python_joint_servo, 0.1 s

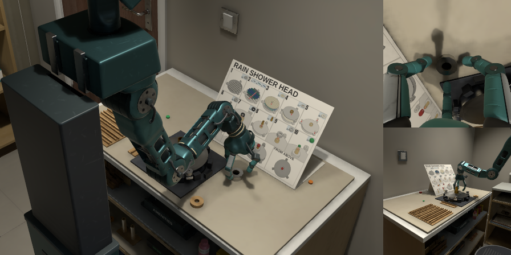R joints -6 16 92 -31 -83 -129, 514 -8 51, 0 0 -100, -68 74 0, 69, tips 0 -43 153, 37 21 152, -37 21 153. Torso joints 717. Base. Camera -505 -732 1171, 58 54 -61, 69 -72 3
arm.servo_j([-0.112, 0.284, 1.604, -0.549, -1.451, -2.260])
arm.gripper.move(0.069)
arm.move_thumb(0.000, -0.043, 0.153)
arm.move_index(0.037, 0.021, 0.152)
arm.move_middle(-0.037, 0.021, 0.153)
torso.move(0.717)
base.move(0.000, 0.000, 0.000)

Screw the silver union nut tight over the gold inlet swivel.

arm.servo_j([-0.120, 0.285, 1.545, -0.575, -1.427, -2.186])
arm.move_middle(-0.037, 0.022, 0.153)
